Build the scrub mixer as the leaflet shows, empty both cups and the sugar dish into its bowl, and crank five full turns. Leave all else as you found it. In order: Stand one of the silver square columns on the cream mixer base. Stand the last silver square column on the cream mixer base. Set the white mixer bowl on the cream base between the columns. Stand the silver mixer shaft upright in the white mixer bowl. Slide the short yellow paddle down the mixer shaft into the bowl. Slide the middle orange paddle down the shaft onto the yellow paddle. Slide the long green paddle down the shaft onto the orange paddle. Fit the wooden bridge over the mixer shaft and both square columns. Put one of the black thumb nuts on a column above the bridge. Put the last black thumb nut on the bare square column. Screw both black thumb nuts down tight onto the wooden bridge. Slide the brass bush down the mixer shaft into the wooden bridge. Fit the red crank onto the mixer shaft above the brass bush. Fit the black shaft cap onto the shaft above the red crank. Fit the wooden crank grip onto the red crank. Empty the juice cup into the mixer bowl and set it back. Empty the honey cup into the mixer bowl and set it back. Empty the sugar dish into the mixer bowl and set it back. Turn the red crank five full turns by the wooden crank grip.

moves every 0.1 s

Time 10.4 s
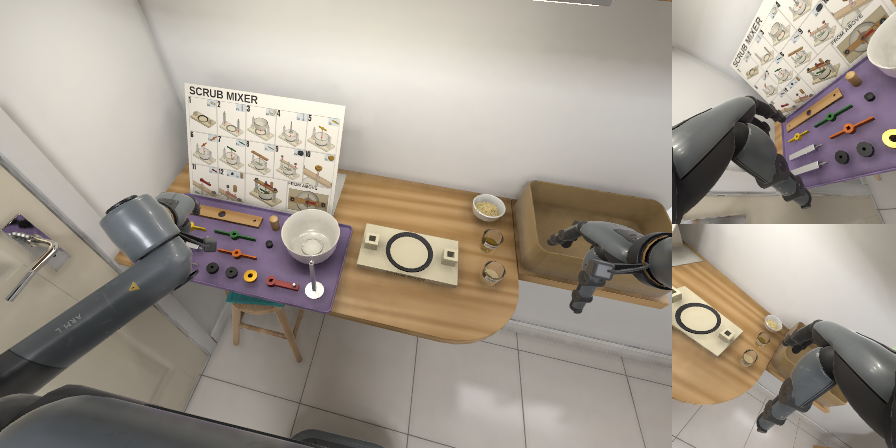C553 R592615316499600500520500598096t517487622i529606623m506607625r487540567e609504232 L420632349472596508502509400071t517513622i529395624m506456575r487460567e386593245 E511553

L471492509502498503500e473457508
L475491508502499502500e478457508
L480490508502500502500e483461508
L484491508502500502500e488465509
L487492507e491469508
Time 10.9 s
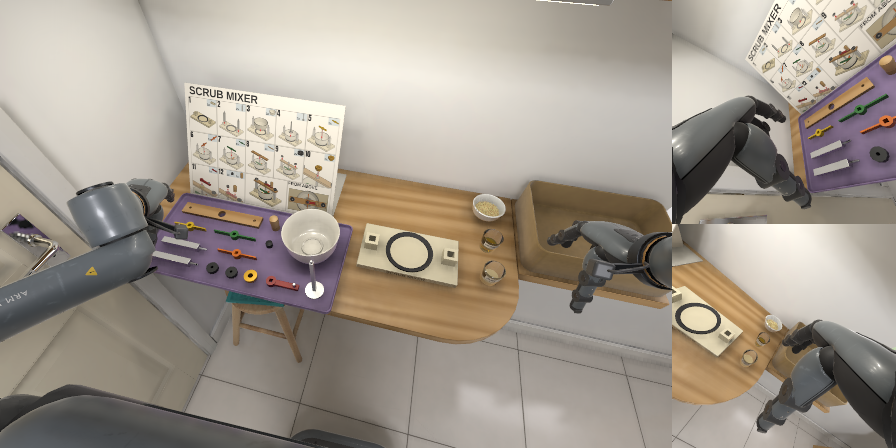C553 R592615316499600500520500598096t517487622i529606623m506607625r487540567e609504232 L409627354468594511503512401071t517513622i529395624m506456575r487460567e375571250 E511553

L490492507501500501500e494473509
L493493505e496479507
L496495503e498486505
L498497502e499491504
L499498501e500496503
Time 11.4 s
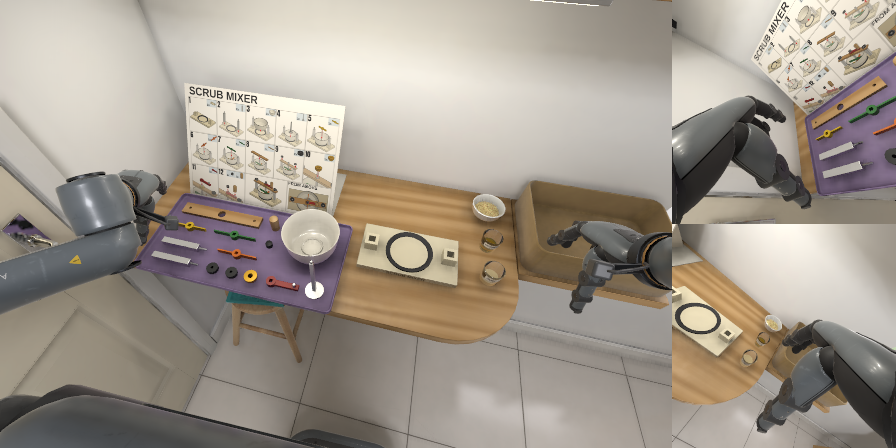C553 R592615316499600500520500598096t517487622i529606623m506607625r487540567e609504232 L406625356467594511503513401071t517513622i529395624m506456575r487460567e373561253 E511553

Le500498501
hold
L500500500
Rt500501500
R502501499500498500500t500506502i499494501m500494500 L500497500
R505503499500494500500t500511502i499489501m500488500 L500493500
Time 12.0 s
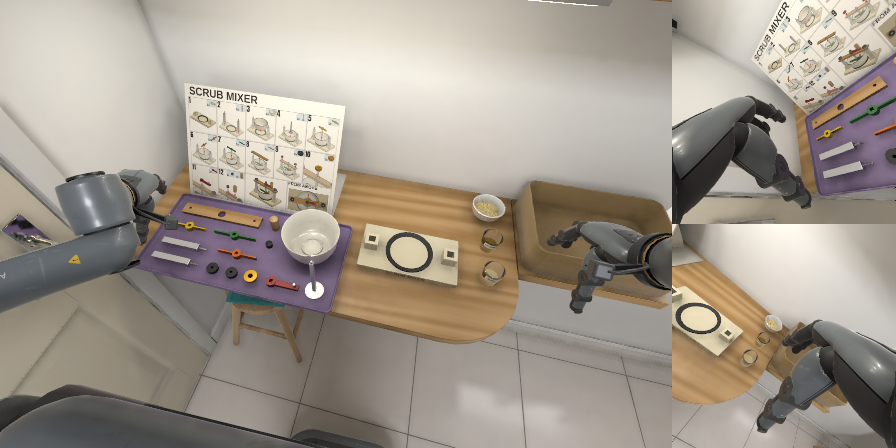C553 R592616316499600500519500598096t517488622i529604624m506606625r487540567e610505232 L406624356467594511503513401071t517513622i529395624m506456575r487460567e373560253 E511553

R508505498500489500500t500514502i499489501m500488500 L500500500
R512508496500485500500t500511500i499488500m500488500 L501515499
R514509496500483500500t500509499i499488500m500488500 L501525500
R513509496500482500500t500508499i499489500m500488500 L500528500501500501500
R513509496500482500500t500512500i499489500m500488500 L500528500e504517502
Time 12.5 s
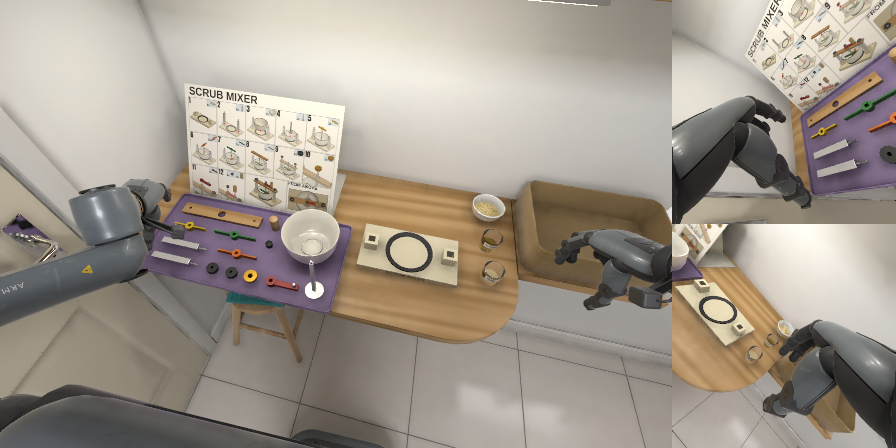C553 R598619315500600500492500600062t517506623i527584625m506585625r487540567e615512226 L406632356467594512503513401071t517513622i529395623m506456575r487460567e373566254 E511553

R513509496500483500500t500512500i499488500m500488500 L500528500
R514509496499483500500t500511500i500495500m500495500 L500528500
R514509496499482501500t500502500i500495500m500495500 L500528499
R513509496500482501500t500502500m500497500 L500528500
R514509496500483500500t500499500i500499500m500499500 L500528500
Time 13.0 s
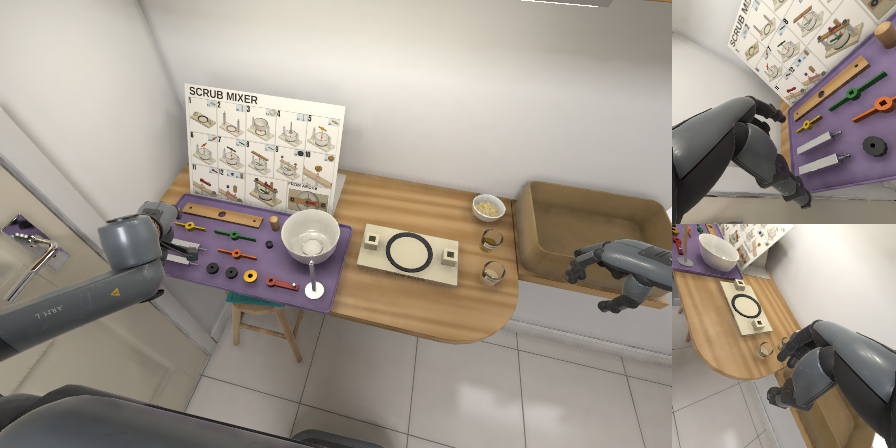C553 R605624313499600500462500593040t517518624i526574625m506575625r487540567e620521223 L406646356466593512503513401071t517513622i529395624m506456575r487460567e377577254 E511553

R514508496500483500500t500506499i500496499m500497499r500500499 L500528499
R514508496500482500500t500502500i500499500m500499500 L500528499i500501501e507516501
R513509496500482500500t500504500i500498500m500498500 L500524500t500494502i499511502
R513509496500483500500t500508499i500497499m500496499r500500498 L500518500t500489502i498517502
R512507497500485500500t499500500i500501500m500501500r500500501e495496523 L500510500t500488501
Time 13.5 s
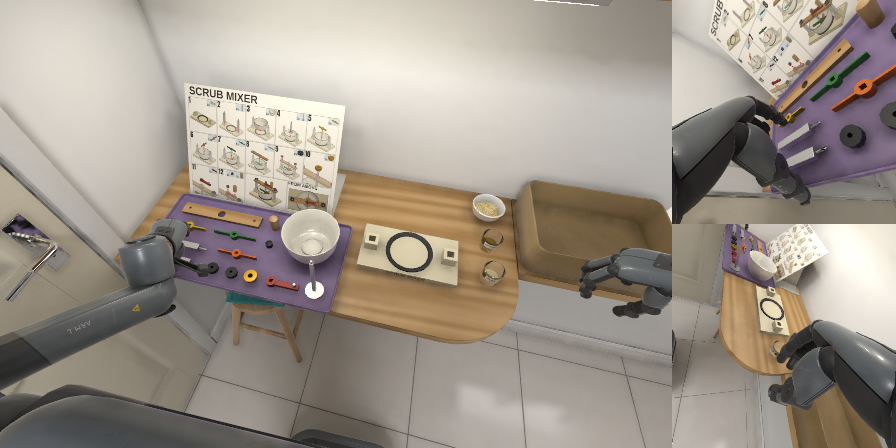C553 R613629310499600500431499573031t517523623i526570624m506571624r487541566e620523230 L406661356466593512503513401060t517508623i528405626m506456575r487460567e381585254 E511553

R509506497500488500500t500498500r500500501 L500503500t500489500i499509499
R505503499500493499500 Lt500490499i499509499
R502501499 Lt500488500i499510500
Lt500487500i499512500
Lt500488500i499512500
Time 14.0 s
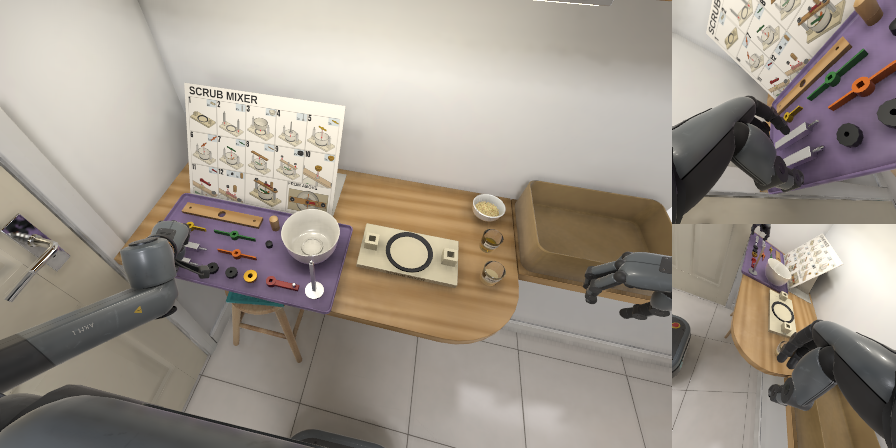C553 R615631310500600500423500564035t517521623i526572625m506573624r487541567e618522236 L406662356466593512503514401034t517489624i526422625m506456575r487460567e381585254 E511553

Lt500490500i499511500
Lt500492500i500505500
Lt500492500i500504500
R500500500 Lt500499500i500505499
Lt500492498i499513497m500500497r500499498
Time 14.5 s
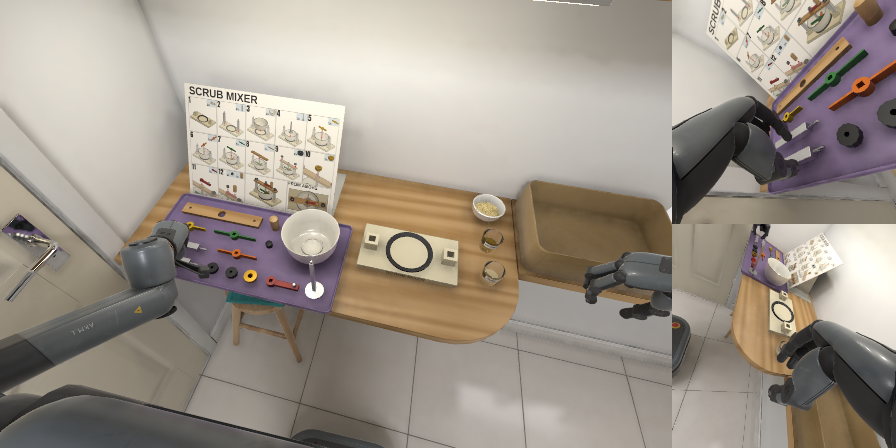C553 R615631310500600500423500564035t517521623i526572625m506573624r487541567e618522236 L406662356466593512503514401015t517477624i525434625m506456575r487460567e381585254 E511553

L500501500t500498500i500499500m500500499r500499500
Lt500496500i500501500
L501502500t500501501i501493502m500500502r500500501
L501504500m500500501
L501507500
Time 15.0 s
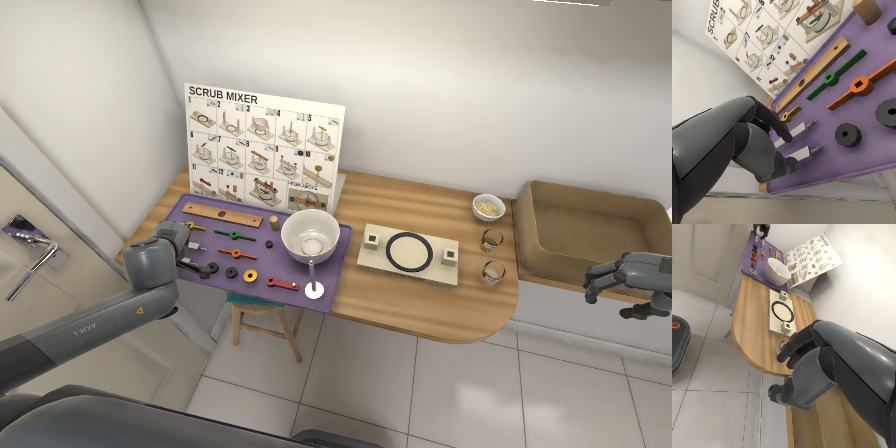C553 R615631310500600500423500564035t517521623i526572625m506573624r487541567e618522236 L406663356466593512503514401012t517474624i525434625m506456575r487459567e381586254 E511553

L501509500500500499500i500499500
L501511500
L500513500
L500513500
L500510500
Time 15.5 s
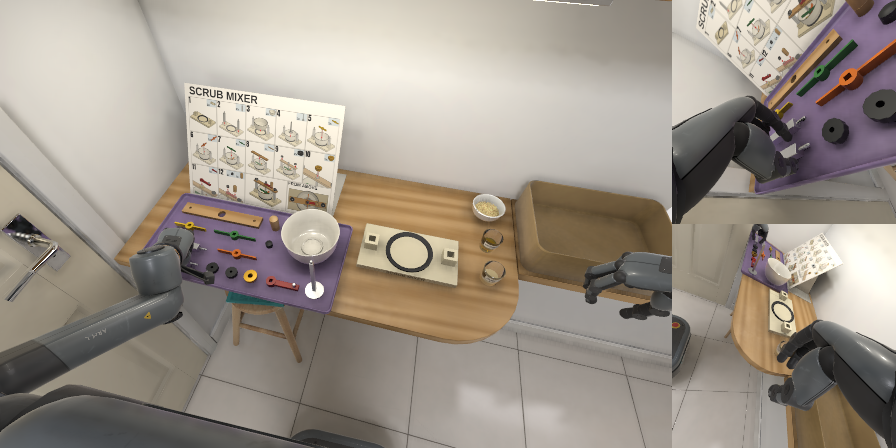C553 R615631310500600500423500564035t517521623i526572625m506573624r487541567e618522236 L406669356467594512503513401013t517474624i525433625m506456575r487459567e384590254 E511553

L501507500
hold
hold
Lt501497500i500503500
Lt501495500i500506500
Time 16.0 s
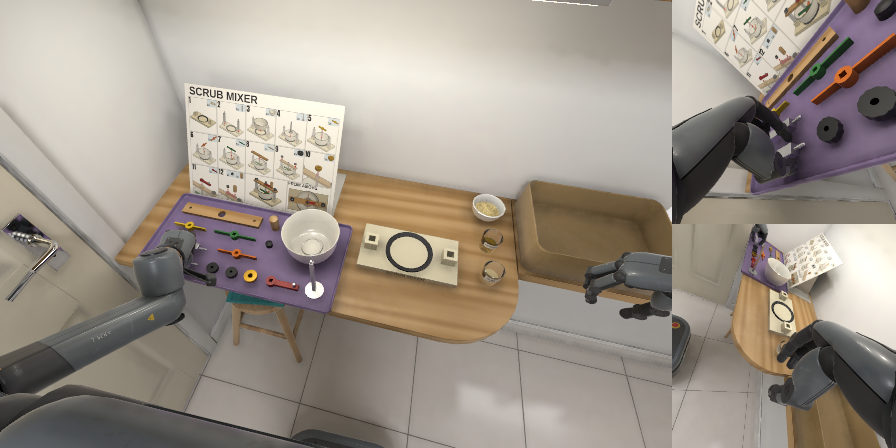C553 R615631310500600500423500564035t517521623i526572625m506573624r487541567e618522236 L406671357467594512503514401012t516474624i525435625m506456575r487459567e384591254 E511553

hold
Lt501495500i500506500
Lt500495500i499506500
L499501500i499506500
Lt501498499i500504498
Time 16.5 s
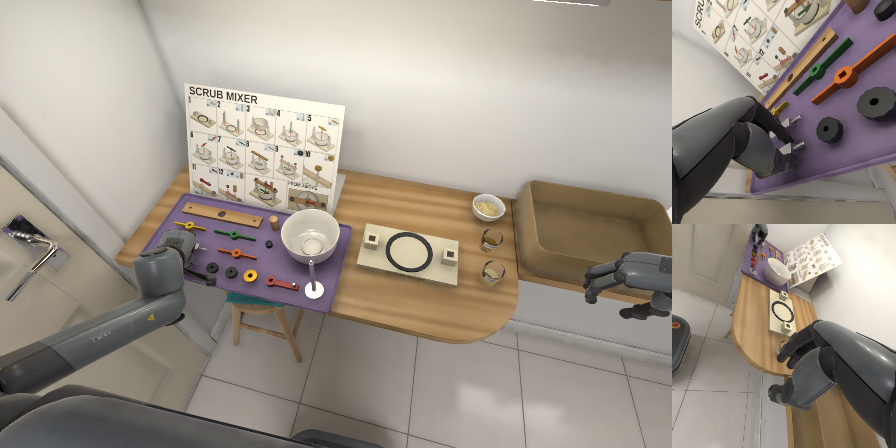C553 R615631310500600500423500564035t517521623i526572625m506573624r487541567e618522236 L406671356467594512503514401004t516469624i525441626m506456575r487459567e384591254 E511553

Lt502495498i500505497m500500498r500500498
Lm500500497r500500497
L499494499t501496499i500504499m500500497
L499486500t501496499m500500497r500500497
L499476501m500500497r500500497e490483502
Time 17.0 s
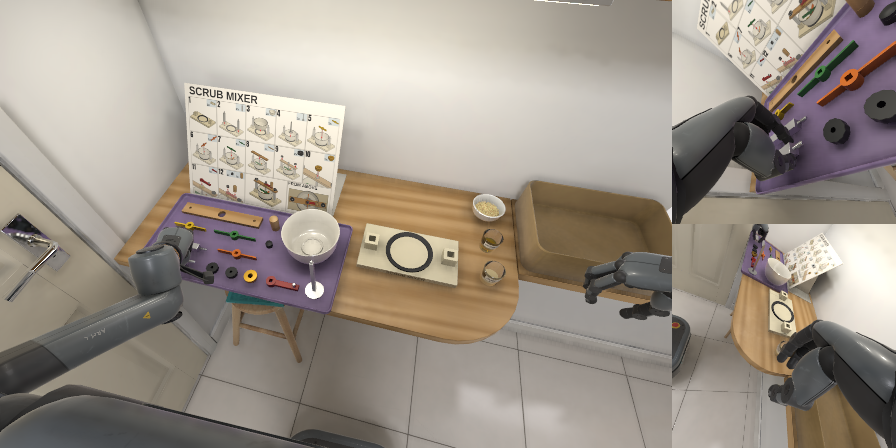C553 R615631310500600500423500564035t517521623i526572625m506573624r487541567e619522236 L406667356467594512503514401004t516469623i525441625m506456571r487459563e384590254 E511553

L500469500
L500466500
L500467500
L500472500
L500479500
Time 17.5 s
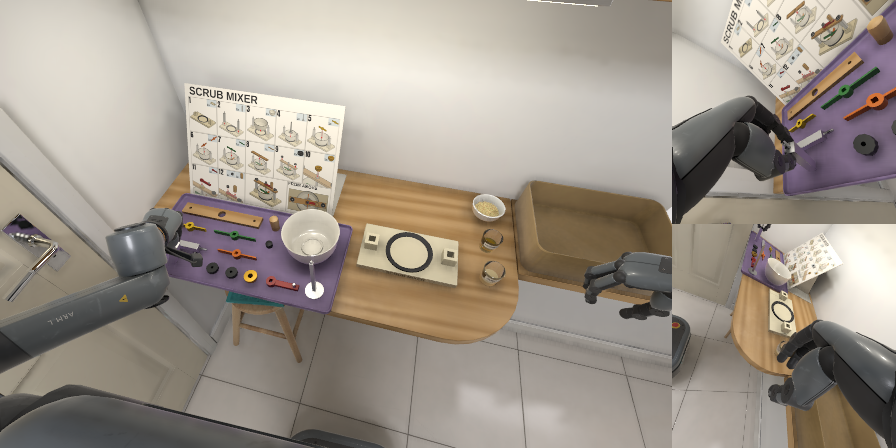C553 R615631310500600500423500564035t517521623i526572625m506573624r487541567e618522236 L406650356467594512503514401004t516469623i525441625m506456569r487459561e378579254 E511553

L500488500
hold
hold
hold
Lt501494499i499506498m500500499
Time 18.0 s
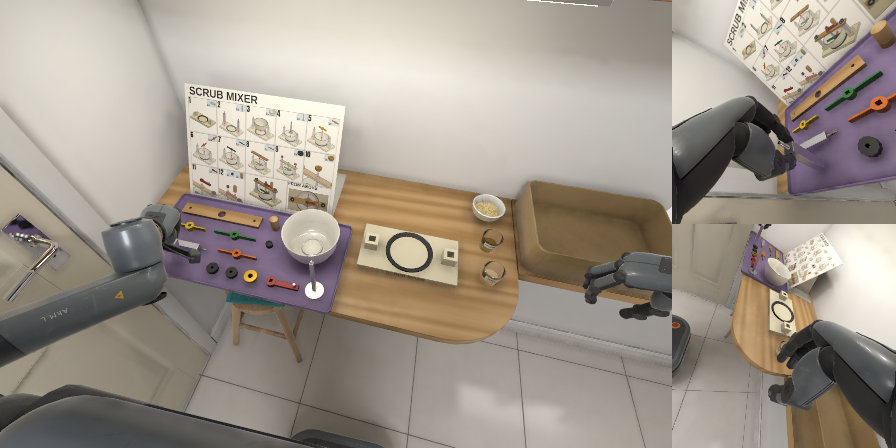C553 R615631310500600500423500564035t517521623i526572625m506573624r487541567e618522236 L406649356467594512503514401004t516469623i525441625m506456569r487459561e377577254 E511553

L502499500t501489498i499511496m500500498r500499499
L511496500t502485496i499516494m500500497r500499498
L522493500499500499500m500500497r500500497e502503508
L536488501499500498500t504484495i499516493m500500497r500499497e504507514
L547484501499501497500m500499498
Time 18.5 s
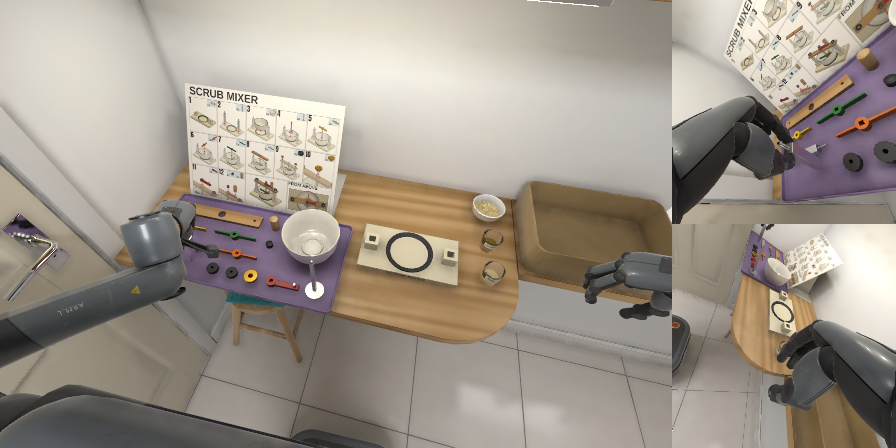C553 R615631310500600500423500564035t517521623i526572625m506573624r487541567e619522236 L418645356469595511503513401002t515468623i524443625m506456565r487458558e378579257 E511553

L552483501498501497500m500499498
L552483501498500497500
L552483501499500497500e518521525
L551483501499501497500
L551483501498501497500
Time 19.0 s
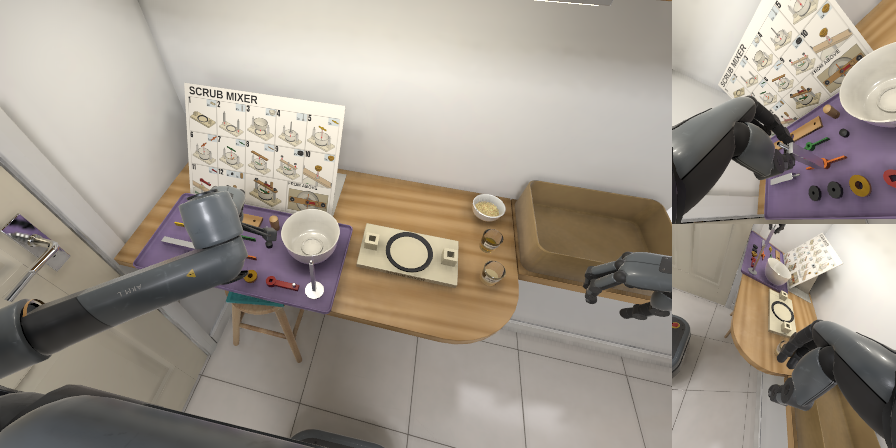C553 R615631310500600500423500564035t517521623i526572625m506573624r487541567e618522236 L447636357475596509503510401002t515468623i524443625m506455564r486457557e387590269 E511553

L552484501498501496500
L552485501498501496500e531518529
L552487500499500497500e534516530
L553491501499500497500e537515529
L554494501499501497500e540513526
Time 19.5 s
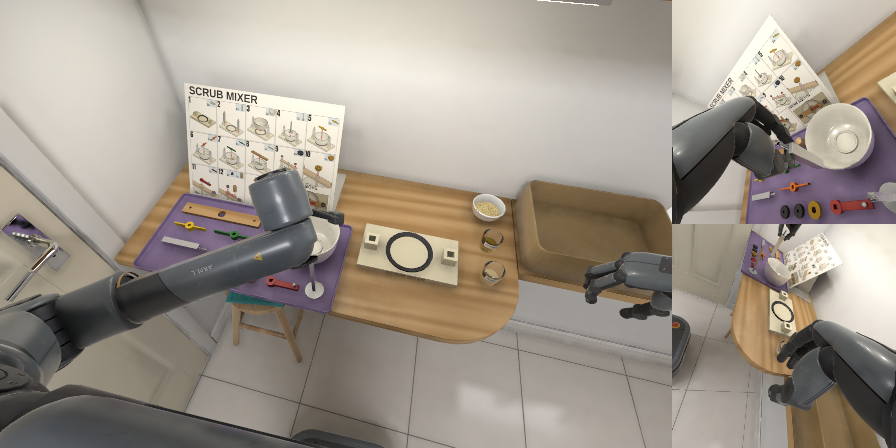C553 R615631310500600500423500564035t517521623i526572625m506573624r487541567e618522236 L476629357481598506502507400002t515468623i524443625m506455564r486457557e405601285 E511553

L554497501499501497500e541511524
L553499501499501496500e541509521
L553501501499501496500e542506518
L553502500499500496500e543503516
L553504500499500496500
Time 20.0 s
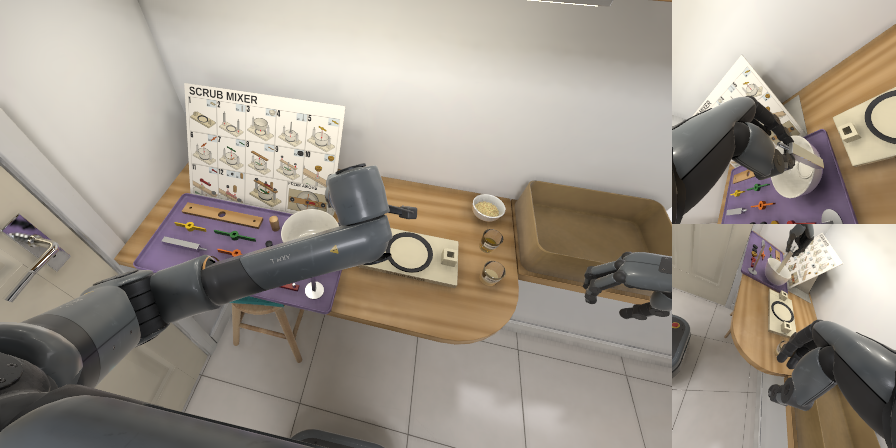C553 R615631310500600500423500564035t517521623i526572625m506573624r487541567e618522236 L505630357487599504502504400002t515468623i524443625m506455564r486457557e428605296 E511553

L553506501499501497500
L553506501499501497500
L553506501499501496500t506484495r500500499
L553506500499501496500e539488513
L553506500499501496500e537481515
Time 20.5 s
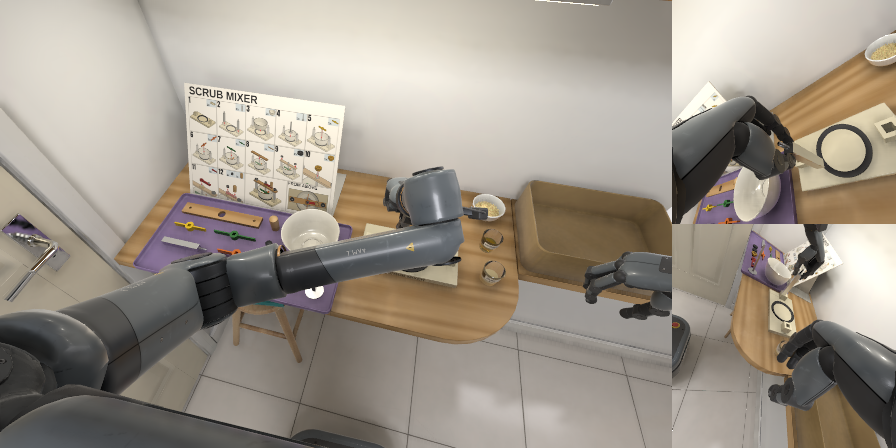C553 R615631310500600500423500564035t517521623i526572625m506573624r487541567e618522236 L532633357492600501501501400003t516468623i524443625m506455564r486457557e452602302 E511553

L552506502499500496500e540482509
L552506502499500496500
L551507501499501496500
L548508500499501496500e539477501
L531511501e524478506
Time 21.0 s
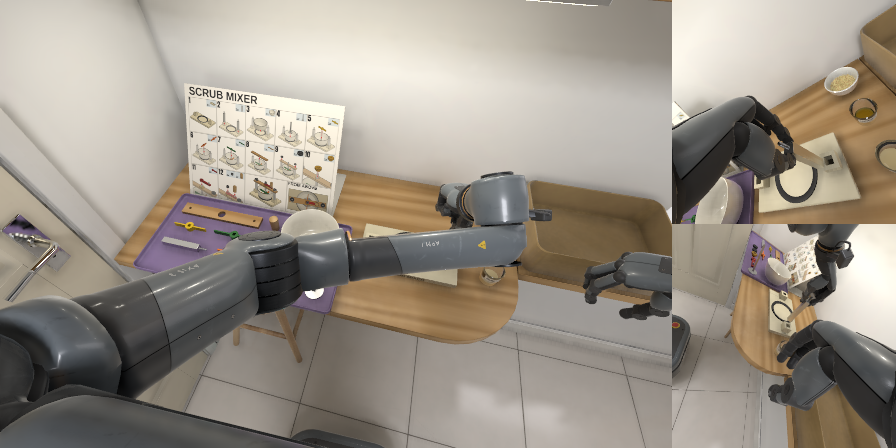C553 R615631310500600500423500564035t517521623i526572625m506573624r487541567e618522236 L563638357498600498500498400003t516468623i524443625m506455564r486457556e475592303 E511553

L512512502e509488505
L501509501e501497503
hold
Lt504486496i499513495
L500500500t504491497i499509497
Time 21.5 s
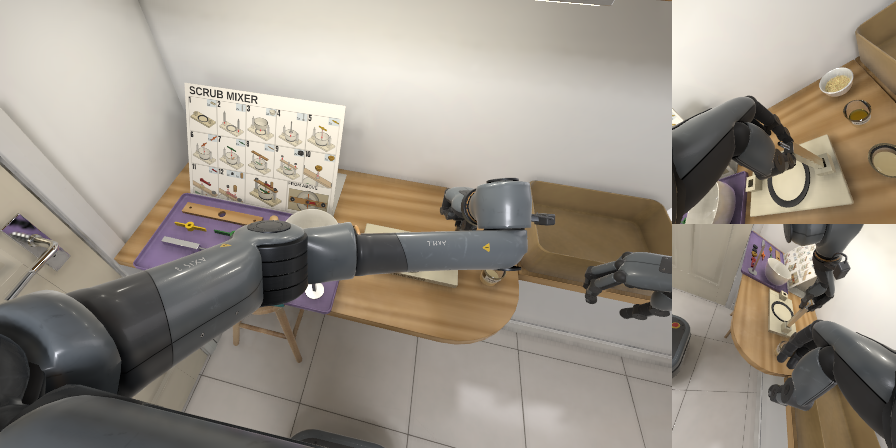C553 R615631310500600500423500564035t517521623i526572625m506573624r487541567e619522236 L564641357499600498500498400003t516468623i524442625m506455564r486457556e478588305 E511553

Lt504492498i499507498
L500500500500499500500
L500500499501498500500t502492498e502495503
L501499498502498501500i499509497m500500501r500500501e504492504
L501499498502497502500e506493502
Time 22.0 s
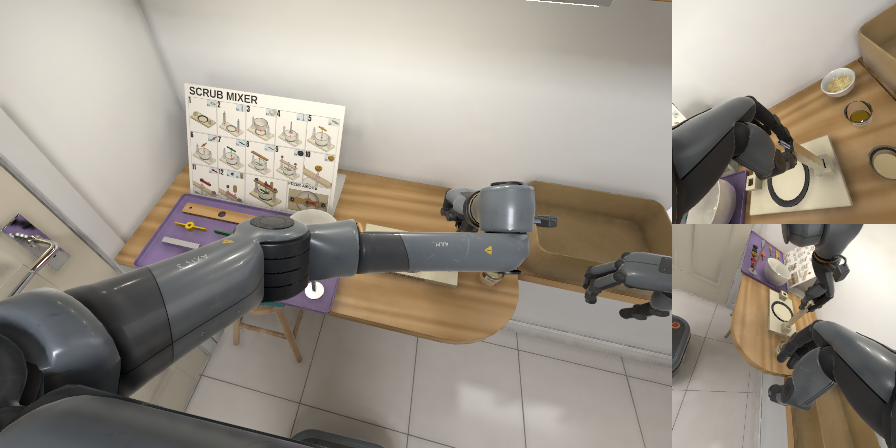C553 R615631310500600500423500564035t517521623i526572625m506573624r487541567e619522236 L565641357498600500503500400004t517468623i525441625m506455564r486457557e479587305 E511553

L502499498501496502500
L502500498501496501500e507494500
L502502499501498501500
L499504500501499501500e502495502
L499504500e501496503
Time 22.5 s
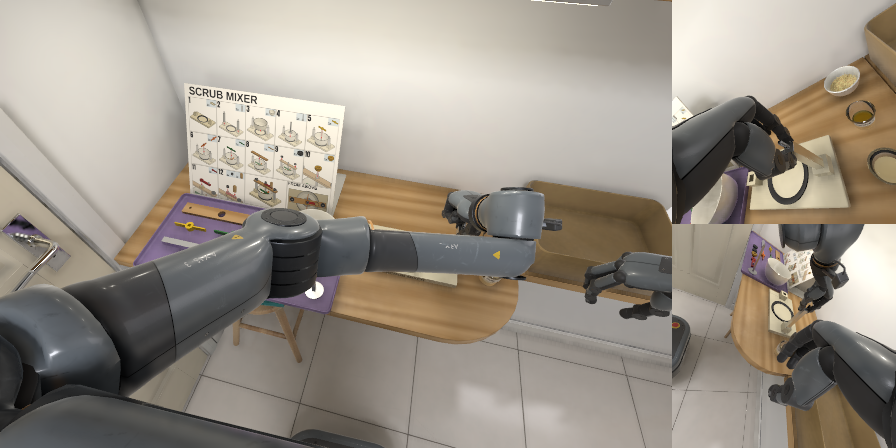C553 R615631310500600500423500564035t517521623i526572625m506573624r487541567e618522236 L565642356495600502507502400003t517468623i525442625m506455564r486457557e482584305 E511553

L499505500e500497502
L500506500e501497502
L500505500e501496502
L500505500e501497501
L499505500e501497501
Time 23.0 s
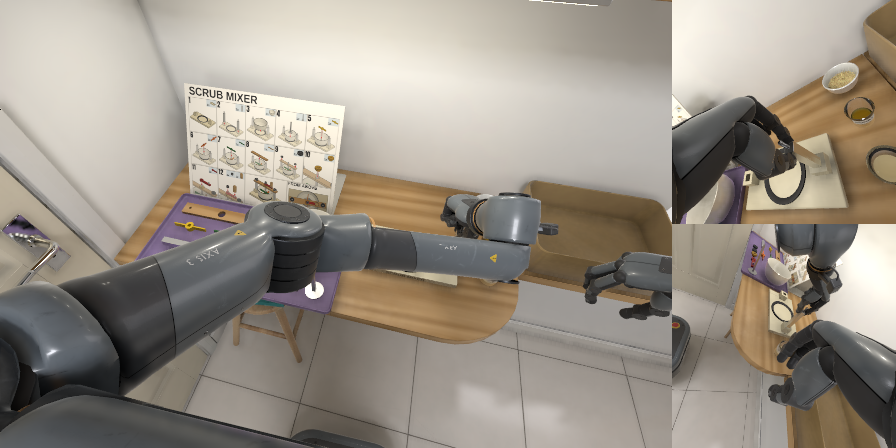C553 R615631310500600500423500564035t517521623i526572625m506573624r487541567e618522236 L565645356495600502507502400003t517468623i525442625m506455564r486457557e482582306 E511553

L499505500e501497502
L499505501e501496502
L500505500e501497501
L500505500e501497501
L500505500e501496501
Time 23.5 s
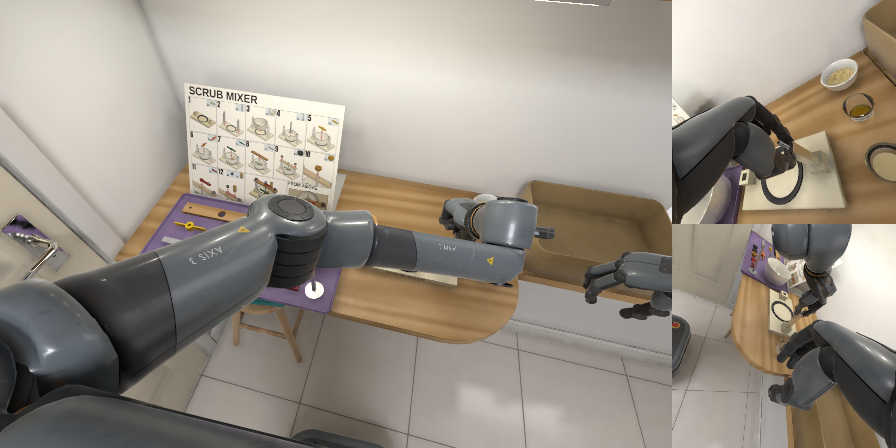C553 R615631310500600500423500564035t517521623i526572625m506573624r487541567e618522236 L565648356495600502507502400003t516468623i524442625m506455564r486457557e483580307 E511553

L500500500t502492498e500500500
L499500500t502491498i499510497
Lm500500499r500500499
hold
hold
hold
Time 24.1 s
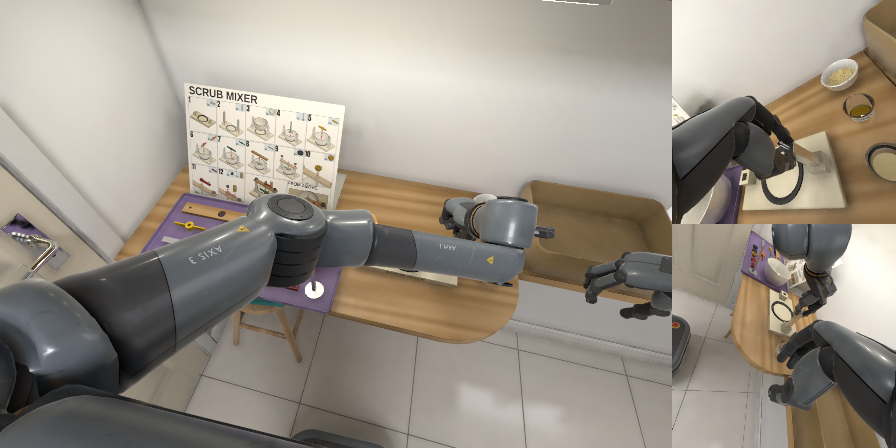C553 R615630310500600500423500564035t517521623i526572625m506573624r487541567e618522236 L565647356495600502507502400004t516469624i524443625m506455564r486457556e483580307 E511553

Li499508497
Lt501496499i500504499
Lt500501500i500499500
hold
Lt500502500i500498500
Lt500502500i500498500
Lt500503500i500497500
Li500497500m500500501r500500501
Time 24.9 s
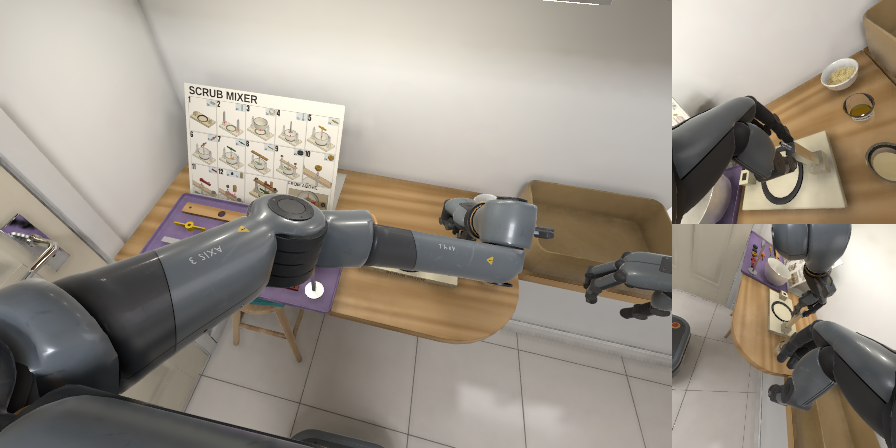C553 R615631310500600500423500564035t517521623i526572625m506573624r487541567e618522236 L565648356495600501507502400009t516473624i525439625m506455564r486457556e483580307 E511553

Lt501500500i500497500m500501505r500501504
L500499500t501498500m500501506r500501505
Lm500500506r500502506
L499491500t500502500i500496500m500500506r500501505
L499481500t500502500r500501504e495486511
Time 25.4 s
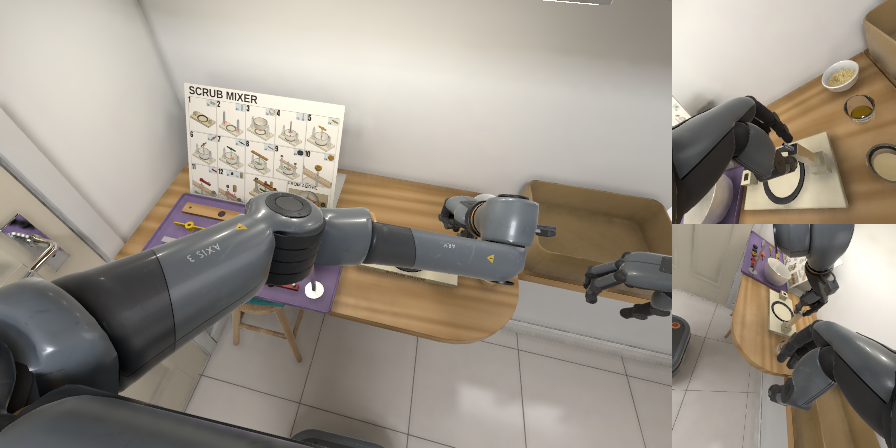C553 R615631310500600500423500564035t517521623i526572625m506573624r487541567e618522236 L565645356495600502507502400011t516473624i525435625m506456572r487460564e482580308 E511553

L490473501m500500503r500500503e486481519
L478470502500500501500m500500502
L464481502500500502500
L453497502500500503500
L448507503500500503500i500501499
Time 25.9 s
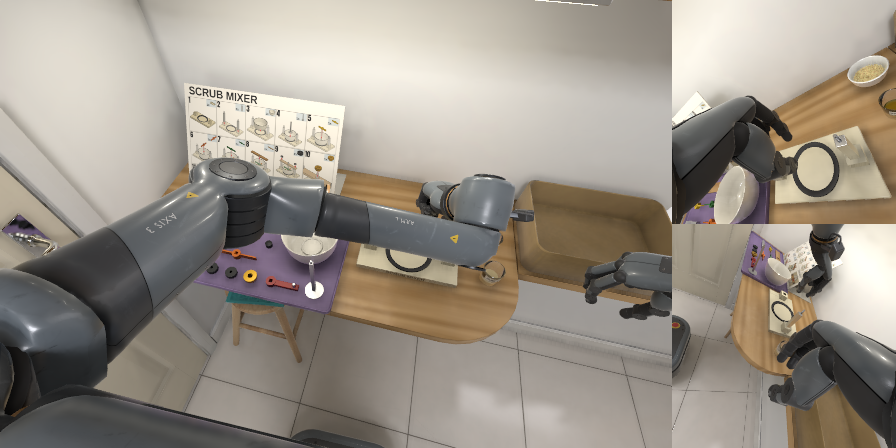C553 R615631310500600500423500564035t517521623i526572625m506573624r487541567e618522236 L548636357493600503507503400013t516473624i525433625m506456575r487460566e466575318 E511553

L447509503501500503500
L447509503501500504500
L448509502500500504500
L448509502500500503500
L448509503500500503500
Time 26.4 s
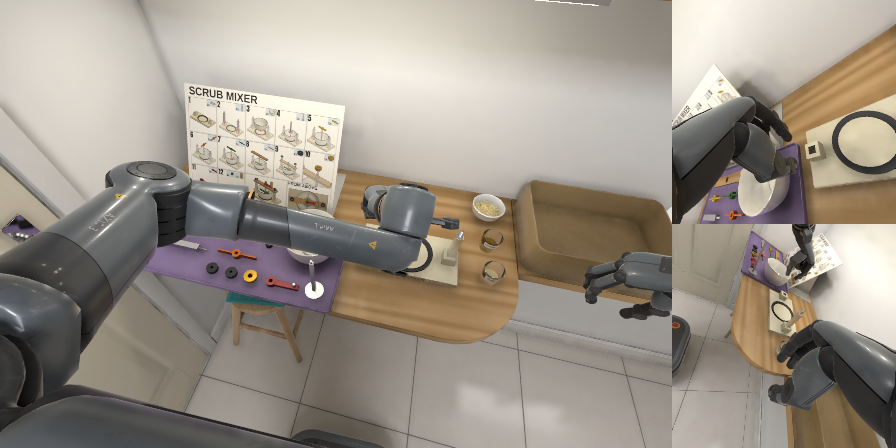C553 R615631310500600500423500564035t517521623i526572625m506573624r487541567e618522236 L519641359487599505506506400012t516474624i525434625m506456575r487460566e440578319 E511553

L448509503500500503500e458495495
L449509503501500503500e459492493
L449509503501500503500e460491491
L449508503501500503500
L449508503500500503500
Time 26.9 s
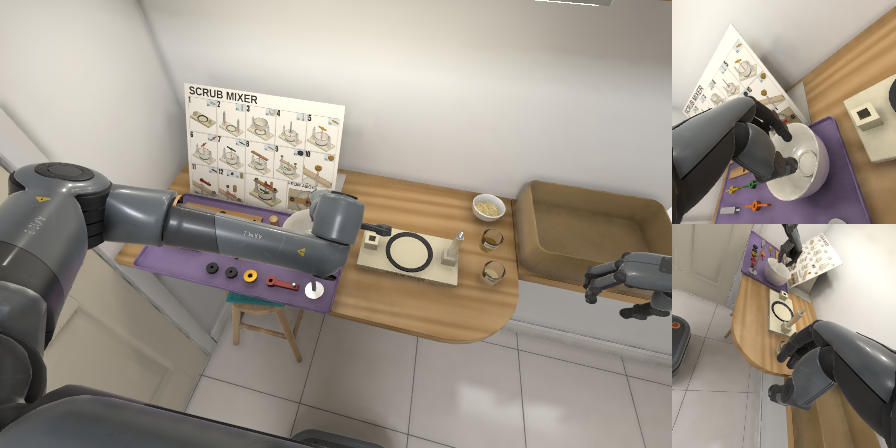C553 R615631310500600500423500564035t517521623i526572625m506573624r487541567e618522236 L491645361482598507506508400012t516474624i525434625m506456575r487460566e418574315 E511553

L448508502500500503500
L448508503501500503500e467487484
L448509503501500503500e470485484
L449509503501500503500e471486482
L448509503501500503500e473486481
